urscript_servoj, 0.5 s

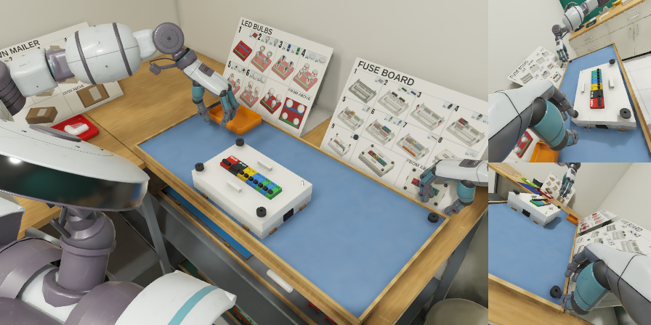R joints 129 69 -96 78 131 -65 -67, 789 -471 63, 6 11 -99, 40 91 13, 38, tips 21 29 153, 34 87 154, 9 87 155. L joints 140 50 -96 95 122 -63 -39, 765 154 169, 0 -1 -100, -19 98 -1, 33, tips 21 -31 153, 33 -85 155, 9 -84 155. Torso joints 276. Camera -44 -398 824, 66 38 -65, 46 -89 -6
servoj([2.2536, 1.1975, -1.6685, 1.3597, 2.2931, -1.1374, -1.1703]) # right
rq_move(173) # right
set_thumb([0.021, 0.029, 0.153]) # right
set_index([0.034, 0.087, 0.154]) # right
set_middle([0.009, 0.087, 0.155]) # right
servoj([2.4457, 0.8768, -1.6833, 1.6564, 2.1285, -1.1006, -0.6881]) # left
rq_move(185) # left
set_thumb([0.021, -0.031, 0.153]) # left
set_index([0.033, -0.085, 0.155]) # left
set_middle([0.009, -0.084, 0.155]) # left
set_torso([0.276])

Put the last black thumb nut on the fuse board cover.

servoj([2.2385, 1.1969, -1.6663, 1.3598, 2.2940, -1.1273, -1.1782]) # right
set_thumb([0.021, 0.028, 0.153]) # right
servoj([2.4460, 0.8755, -1.6814, 1.6576, 2.1234, -1.1018, -0.6837]) # left
rq_move(186) # left
set_thumb([0.021, -0.032, 0.153]) # left
set_middle([0.009, -0.084, 0.154]) # left
